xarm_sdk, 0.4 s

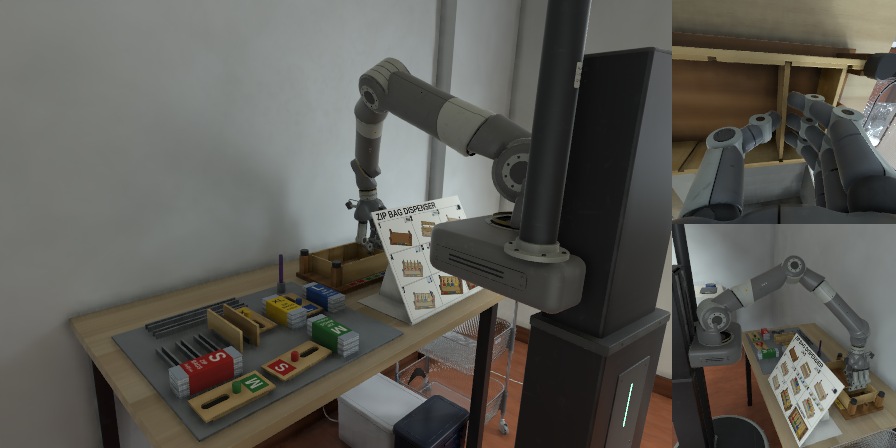R 687 -127 77, 2 -16 -99, 18 -97 16, 4, tips 0 -16 176, 30 12 178, 0 11 178, -30 11 179. Base. Camera -404 749 493, 81 -54 -24, -55 -84 2
arm.set_servo_cartesian([687.1, -127.3, 77.4, 170.5, 0.6, 10.2])
arm.set_gripper_position(22)
arm.move_thumb(0.0, -16.1, 175.8)
arm.move_index(30.3, 11.8, 177.5)
arm.move_middle(0.0, 11.2, 178.3)
arm.move_ring(-30.3, 10.8, 178.8)
base.move(0.0, 0.0, 0.0)

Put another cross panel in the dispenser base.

arm.set_servo_cartesian([687.0, -127.3, 77.4, 170.5, 0.6, 10.2])
arm.set_gripper_position(76)
arm.move_thumb(0.0, -20.1, 175.8)
arm.move_index(30.3, 16.7, 178.5)
arm.move_middle(0.0, 16.8, 178.2)
arm.move_ring(-30.3, 18.5, 178.7)
